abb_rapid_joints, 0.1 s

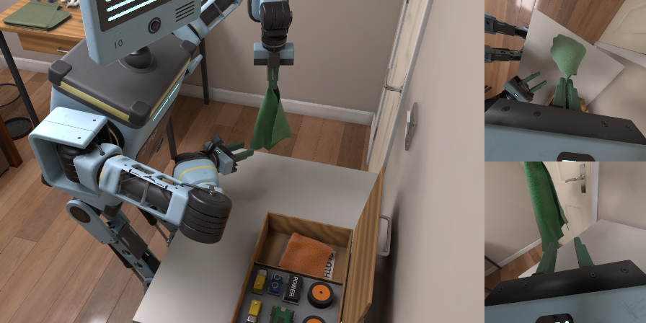R joints 111 16 -124 137 158 68 -72, 345 90 192, 55 80 -23, 83 -56 0, 34. L joints 155 49 -108 118 121 -88 170, 397 209 356, 1 -5 -100, 96 27 0, 2. Torso joints 438. Base. Camera 642 -878 1096, -22 69 -69, 96 29 -2
T_ROB_R: MoveAbsJ [110.7,15.6,-124.1,136.7,157.9,68.3,-72.3], vmax, fine, tool0;
T_ROB_R: g_MoveTo 34.0;
T_ROB_L: MoveAbsJ [154.7,49.3,-108.2,118.0,120.5,-87.7,170.0], vmax, fine, tool0;
T_ROB_L: g_MoveTo 1.9;
Set_torso [438.2];
Set_base [0.0,0.0,0.0];

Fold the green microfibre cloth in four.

T_ROB_L: g_MoveTo 0.5;
Set_base [0.0,0.1,0.0];
